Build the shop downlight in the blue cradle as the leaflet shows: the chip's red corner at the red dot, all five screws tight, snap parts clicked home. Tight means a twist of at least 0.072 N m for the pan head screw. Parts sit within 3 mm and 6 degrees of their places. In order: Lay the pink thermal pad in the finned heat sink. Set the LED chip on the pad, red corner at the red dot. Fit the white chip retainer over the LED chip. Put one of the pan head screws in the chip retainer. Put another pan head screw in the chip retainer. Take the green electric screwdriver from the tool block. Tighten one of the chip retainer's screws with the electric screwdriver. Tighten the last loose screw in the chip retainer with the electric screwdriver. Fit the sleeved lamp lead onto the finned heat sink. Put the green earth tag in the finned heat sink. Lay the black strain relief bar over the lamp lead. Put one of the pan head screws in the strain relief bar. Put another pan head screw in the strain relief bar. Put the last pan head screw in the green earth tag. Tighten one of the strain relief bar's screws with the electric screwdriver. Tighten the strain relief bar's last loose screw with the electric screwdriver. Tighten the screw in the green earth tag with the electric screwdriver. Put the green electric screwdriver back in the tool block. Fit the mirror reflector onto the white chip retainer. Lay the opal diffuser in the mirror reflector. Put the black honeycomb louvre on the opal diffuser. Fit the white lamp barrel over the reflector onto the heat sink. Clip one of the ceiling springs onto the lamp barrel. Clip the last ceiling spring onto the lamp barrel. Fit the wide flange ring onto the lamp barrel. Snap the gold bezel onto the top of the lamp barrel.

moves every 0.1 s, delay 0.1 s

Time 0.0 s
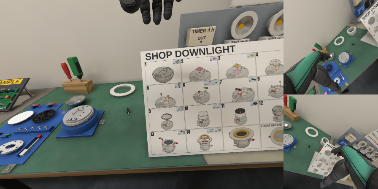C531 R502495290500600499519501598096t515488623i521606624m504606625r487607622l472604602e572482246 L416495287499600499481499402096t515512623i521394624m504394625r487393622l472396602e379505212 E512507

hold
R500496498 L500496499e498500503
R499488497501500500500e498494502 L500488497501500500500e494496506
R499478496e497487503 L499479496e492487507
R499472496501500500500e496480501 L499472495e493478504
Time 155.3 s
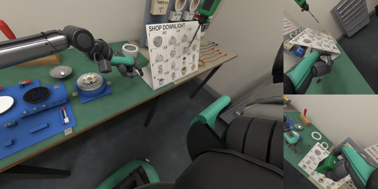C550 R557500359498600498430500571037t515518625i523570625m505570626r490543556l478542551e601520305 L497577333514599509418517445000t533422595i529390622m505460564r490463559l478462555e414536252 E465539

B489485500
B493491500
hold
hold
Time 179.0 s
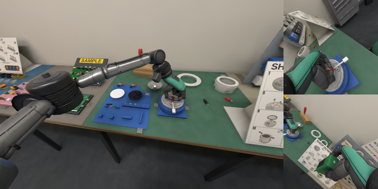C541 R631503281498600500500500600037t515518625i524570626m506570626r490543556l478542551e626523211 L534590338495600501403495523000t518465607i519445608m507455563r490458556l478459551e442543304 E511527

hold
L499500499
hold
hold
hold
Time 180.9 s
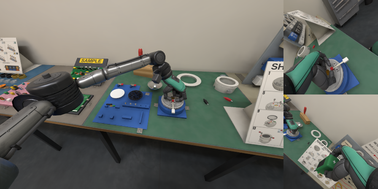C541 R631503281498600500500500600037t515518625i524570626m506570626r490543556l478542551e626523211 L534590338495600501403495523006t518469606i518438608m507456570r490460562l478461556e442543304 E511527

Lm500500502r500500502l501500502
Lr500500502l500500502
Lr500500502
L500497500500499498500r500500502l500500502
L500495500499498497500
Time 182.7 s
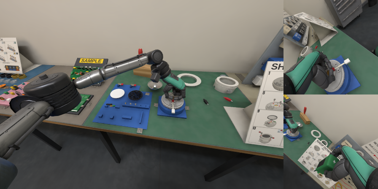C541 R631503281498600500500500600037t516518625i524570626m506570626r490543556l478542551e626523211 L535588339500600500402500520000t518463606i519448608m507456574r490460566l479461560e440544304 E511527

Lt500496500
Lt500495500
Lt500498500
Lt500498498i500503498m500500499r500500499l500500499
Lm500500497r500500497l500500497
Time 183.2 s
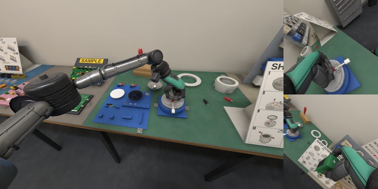C541 R631503281498600500500500600037t516518625i524570626m506570626r490543556l478542551e626523211 L535588339500600500402500520000t518460607i519448608m507456574r490460566l478461560e440544304 E511527

Ll501500497
Lm500500497r500500497
Rt500517497i499492498 L500504500m500500497r500499498l500499498
L500508500r500499498
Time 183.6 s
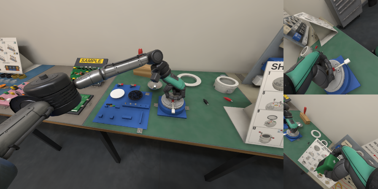C541 R631503281498600500500500600037t516518625i523570626m506570626r490543556l478542551e626523211 L535589339500600500402500520000t517461606i519449607m507456570r490459562l479460556e440544304 E511527

L499510499
L499510499t501495498i501505498
L499513500t502487494i502511494r500500499
L499516500t503481489i503516489m500500498r500499498l501500498
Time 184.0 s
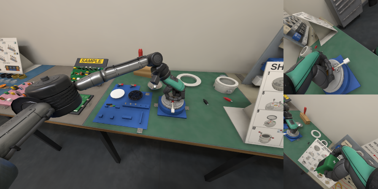C541 R631503281498600500500500600037t515518625i523570626m506570626r490543556l478542551e626523211 L535591339501600500402501520000t517460605i520450606m507456568r490459561l478460555e440545304 E511527

Li503516489m500500497r500500497l501499498
L498516500r500499497l501499498
L498515500m500500497l500499498
Lm500499498r499499498
Lm500499498r499499498l500500498
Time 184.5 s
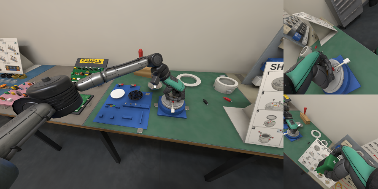C541 R631503281498600500500500600037t515518625i523570626m506570626r490543556l478542551e626523211 L535591339501600500402501520000t517460604i520450606m507456565r490458558l479459552e441546304 E511527

hold
L498511500l500500499
L498504500
L498498500e499494501
L499493500
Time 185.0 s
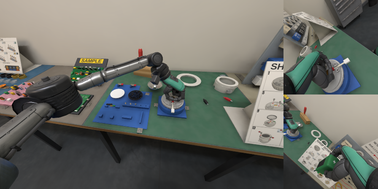C541 R631503281498600500500500600037t515518625i523570626m506570626r490543556l478542551e626523211 L535590339500600499402500520000t517459606i520450607m507455563r490457556l478458551e440545304 E511527

L499491499
Lt503482488m500500499
L499497499
hold
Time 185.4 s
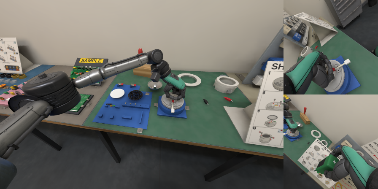C541 R631502281498600500500500600037t515518625i523570626m506570626r490543556l478542551e626523211 L535588338500600500402500520000t517459606i520450607m507455563r490457556l478458551e440543304 E511527

hold
L500500500
hold
Lt503486491i503513491m500499498r500499498l500499499
Rt499518496 Lt502491494i502508494m500499497l500499498
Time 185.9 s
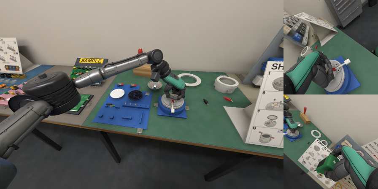C541 R631503281498600500500500600037t515518625i523570626m506570626r490543556l478542551e626523211 L535588339500600500402500520000t517459606i520450607m507455562r490457556l478458550e440543304 E511527

Lt501496497i501504497r500499498
Lt501500499i501500500m500499500
L499498500t500501499m500500502r500500501l500500501
L496489500500498500500t500503499i500496500m500501505r500501503l501501503
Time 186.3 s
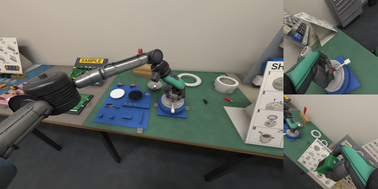C541 R631503281498600500500500600037t514518624i523570625m506570626r490543556l478542551e626523211 L535588339500600500402500520000t517461606i520449608m507454560r490456554l478457549e440543304 E511527

L492481501500495500500t500507500i499491500m500502508r500502507l501502506
L483483502500489501500t500509502i498488501m499502510r500503509l501503508
L474491502499485502500t500507501m499500506r500501505l500502504
Rt502518497 L469498502499482502500m500500506l500500502
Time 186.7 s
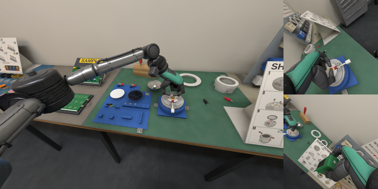C541 R631503281498600500500500600037t514518624i523570625m506570626r490543556l478542551e626523211 L528582339499600499400499507007t517469607i519437608m506456571r490459563l478461557e432540303 E511527

L468499503499481501500r500500502l501500502e465492492
L469500503500481501500r500501503l501500502
L469499503500481501500r500501503
L469500503499481502500t500499500l500500501
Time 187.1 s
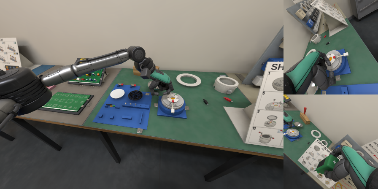C541 R631503281498600500500500600037t515518625i523570625m506570626r490543556l478542551e626523211 L517582340497600499401497483008t517470606i518436608m507456574r490460565l479461558e422538301 E511527

L469500504499481502500i499501499
L469501503499481502500
L469501503500481502500
L468501503500481502500i500501500
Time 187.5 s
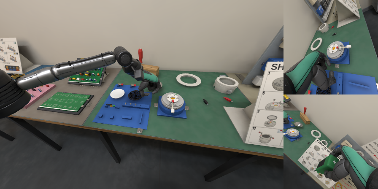C541 R631503281498600500500500600037t515518625i523570625m506570626r490543556l478542551e626523211 L503583342496600497411495454007t517469606i518437608m507456574r490460566l478461559e409536295 E511527

L468501503499481501500e479494487
L469502503499481501500
L469502503499481501500
L469503503499481502500
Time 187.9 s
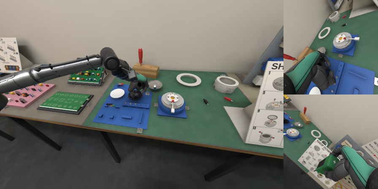C541 R631503281498600500500500600037t515518625i523570625m506570626r490543556l478542551e626523211 L491583343495600495427493432007t517469606i518437608m507456574r490460566l478461559e400534289 E511527

L468503504499481501500
L469504504499481501500
L469504503498481501500
L469505503498481501500
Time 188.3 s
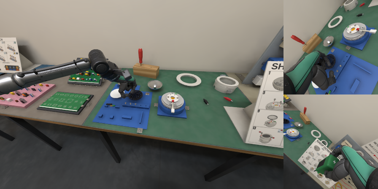C541 R631503281498600500500500600037t515518625i523570625m506570626r490543556l478542551e626523211 L478585345496600492448491415007t517469606i518437608m507456574r490460566l478461559e394535284 E511527

L468505503499481501500
L468505504499481502500e489497488
L469505504499481501500
L470510503499482501500
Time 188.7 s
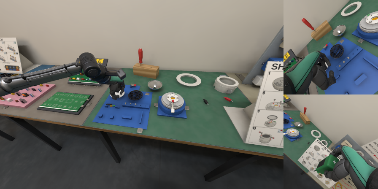C541 R631503281498600500500500600037t515518625i523570625m506570626r490543556l478542551e626523211 L467587346497599489469489406007t517469606i518437608m507456574r490460566l478461559e390535280 E511527

L472520502498484501500
L479526502499488501500
L488530502499493501500
L495528500500497501500
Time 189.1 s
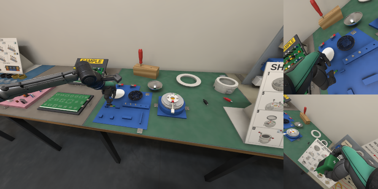C541 R631503281498600500500500600037t515518625i523570625m506570626r490543556l478542551e626523211 L457595347499599487489487401007t517469606i518437608m507456574r490460566l478461559e387537276 E511527

L498523500
L499513500
hold
L500500499
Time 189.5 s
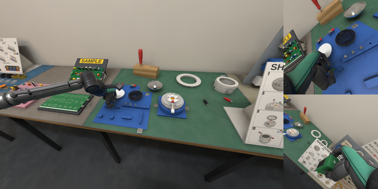C541 R631503281498600500500500600037t515518625i523570625m506570626r490543556l478542551e626523211 L456603347498599487490487401007t517469606i518437608m507456574r490460566l478461559e388539277 E511527

hold
hold
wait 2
Rt503518496 L500503499500499500500
L499506499
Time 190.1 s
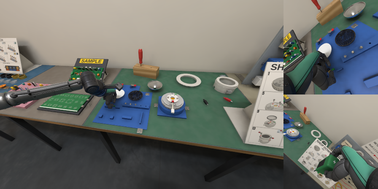C541 R631503281498600500500500600037t515518625i523570625m506570626r490543556l478542551e626523211 L456603347498599487490487401007t517469606i518437608m507456574r490460566l478461559e387539277 E511527

L499507499
L499505499
hold
Rt500518497
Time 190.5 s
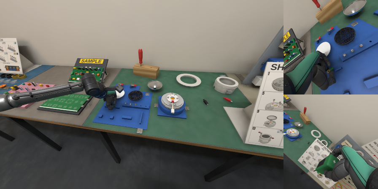C541 R631503281498600500500500600037t516518624i523570626m506570626r490543556l478542551e626523211 L456606347498599487491487401007t517469606i518437608m507456574r490460566l478461559e388540277 E511527

L500499500
hold
hold
Lt500496500i500505500
hold
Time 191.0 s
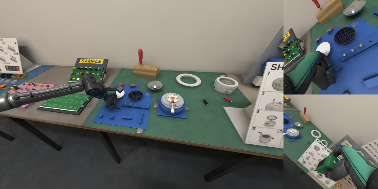C541 R631503281498600500500500600037t516518625i523570626m506570626r490543556l478542551e626523211 L456606347498599487491487401007t517469606i518438608m507456574r490460566l478461559e388540277 E511527

Lt500496500i500505500
Li500505500
Lt500498500i500505500
Lt500498500i501505500
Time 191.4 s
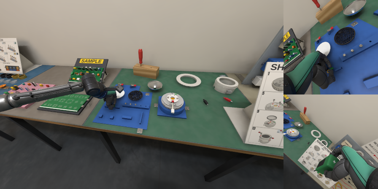C541 R631503281498600500500500600037t516518625i523570626m506570626r490543556l478542551e626523211 L456606347498599487491487401000t517464606i519444608m507456574r490460566l478461559e388540277 E511527

Lt500498500i500504499
Lt500500499i500502499
Lt501498498i501503497m500500497r500500497l501500498
Rt499518496i500493498
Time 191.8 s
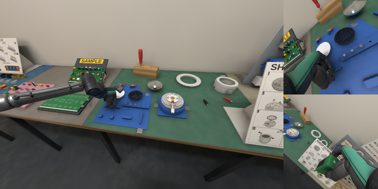C541 R631503281498600500500500600037t516518625i523570626m506570626r490543556l478542551e626523211 L456606347498599487491487401000t517464607i519446609m507456574r490460566l478461559e388540277 E511527

Lt501496498i501504498m500500497r500500497l501500497
Lm500500497r500500497
Lm500500497r500500497l500500498
Lm500500497r500500497l500500498
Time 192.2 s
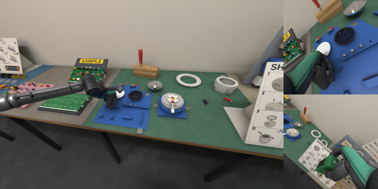C541 R631503281498600500500500600037t514518625i524570625m506570626r490543556l478542551e626523211 L456606347498599487491487401000t518465606i519447608m507456570r490460562l479461556e388540277 E511527

hold
L500499500m500500497r500499498l500499498
L500494500
L501486500
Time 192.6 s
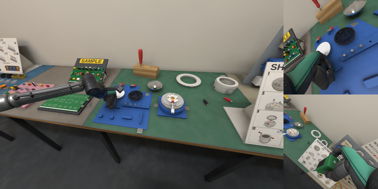C541 R631503281498600500500500600037t514518625i524570625m506570626r490543556l478542551e626523211 L456606347498599487491487401000t518465606i519447608m507456566r490460559l479460553e388540277 E511527

Rt502518497i499493499 L508476500r500499499
L519470501500501499500e507489510
L534471502
L546474504500502500500
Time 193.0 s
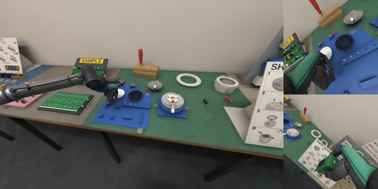C541 R631502281498600500500500600037t515518625i524570626m506570626r490543556l478542551e626523211 L461596347499599487490487401000t518465606i519447608m507456565r490459558l479460553e389537278 E511527

L553476504
L554477504500502501500
L554480504499502500500e541490529
L554482504500502500500e544488526
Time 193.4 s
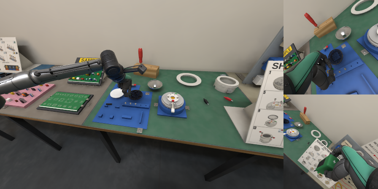C541 R631502280498600500500500600037t515518625i524570626m506570626r490543556l478542551e626523211 L485585349498599487488487402000t518465606i519447608m507456565r490458558l479460553e405533293 E511527

L555486504500502500500
L556489503500502500500
L557494503500502500500
L557496503501502500500
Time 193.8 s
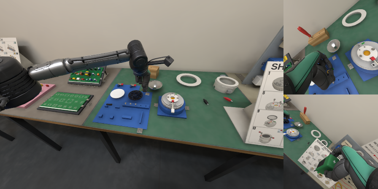C541 R631503281498600500500500600037t515518625i524570626m506570626r490543556l478542551e626523211 L505581350497599486485486402000t518465606i519447608m507456565r490458558l479460553e420531300 E511527

L557500503501503500500e553499510
L556503504e552499505
L555506504500502499500e554501502
L551508503500502499500e551504498
